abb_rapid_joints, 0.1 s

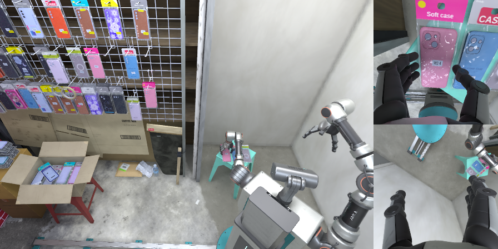R joints 154 -2 -98 60 153 -111 -19, 408 40 1165, 0 0 -100, 0 100 0, 126, tips 0 -75 145, 23 74 147, 0 74 147, -23 74 147. L joints 31 13 40 79 -11 -109 93, 465 638 478, 2 2 -100, 74 -68 0, 70, tips 0 45 145, 23 -43 147, 0 -43 147, -23 -43 147. Torso joints 402. Base. Camera -640 -61 1995, 48 55 -68, 76 -65 0
T_ROB_R: MoveAbsJ [154.4,-2.3,-98.2,60.4,153.1,-111.1,-19.4], vmax, fine, tool0;
T_ROB_R: g_MoveTo 126.1;
T_ROB_R: Set_thumb [0.0,-75.3,145.1];
T_ROB_R: Set_index [23.0,73.6,146.7];
T_ROB_R: Set_middle [0.0,73.6,146.7];
T_ROB_R: Set_ring [-23.0,73.6,146.7];
T_ROB_L: MoveAbsJ [30.9,13.2,40.2,78.9,-11.3,-108.8,92.7], vmax, fine, tool0;
T_ROB_L: g_MoveTo 70.3;
T_ROB_L: Set_thumb [0.0,45.1,145.3];
T_ROB_L: Set_index [23.0,-42.9,146.7];
T_ROB_L: Set_middle [0.0,-42.9,146.7];
T_ROB_L: Set_ring [-23.0,-42.9,146.7];
Set_torso [402.2];
Set_base [0.0,0.0,0.0];

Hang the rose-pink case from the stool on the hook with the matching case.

T_ROB_R: MoveAbsJ [154.4,-2.3,-98.2,60.3,153.1,-111.1,-19.4], vmax, fine, tool0;
T_ROB_L: MoveAbsJ [31.0,13.6,40.4,76.4,-10.8,-107.9,92.9], vmax, fine, tool0;
T_ROB_L: Set_thumb [0.0,45.2,145.3];
T_ROB_L: Set_index [23.0,-42.8,146.4];
T_ROB_L: Set_middle [0.0,-42.8,146.4];
T_ROB_L: Set_ring [-23.0,-42.8,146.4];
Set_base [0.1,0.0,0.0];
